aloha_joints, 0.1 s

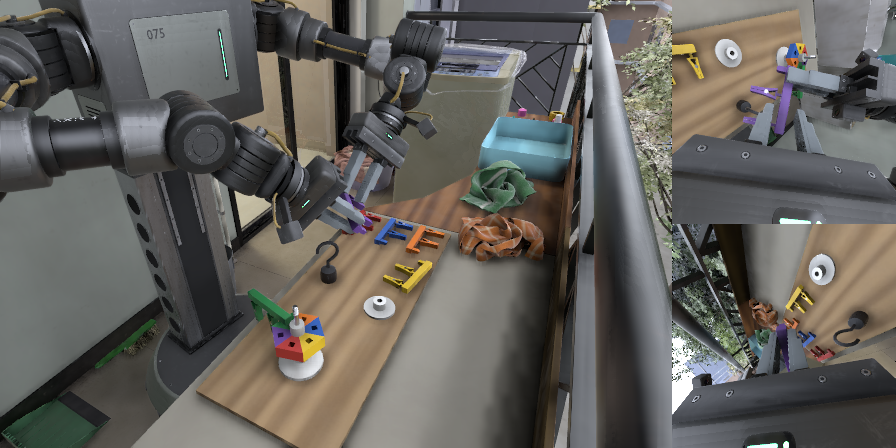R joints 85 36 -93 110 -38 -12 18, 570 -46 186, 34 67 -67, -52 -46 -72, 12. L joints 74 25 -63 97 -70 4 -42, 536 5 210, 0 -71 -71, -34 -66 67, 30. Torso joints 716. Camera 899 -481 525, -54 65 -53, 78 63 -3
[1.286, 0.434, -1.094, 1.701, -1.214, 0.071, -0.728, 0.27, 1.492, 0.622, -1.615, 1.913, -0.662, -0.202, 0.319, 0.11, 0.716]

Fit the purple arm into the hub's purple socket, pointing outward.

[1.306, 0.474, -1.089, 1.704, -1.227, 0.112, -0.799, 0.27, 1.515, 0.623, -1.625, 1.910, -0.689, -0.184, 0.286, 0.00, 0.716]
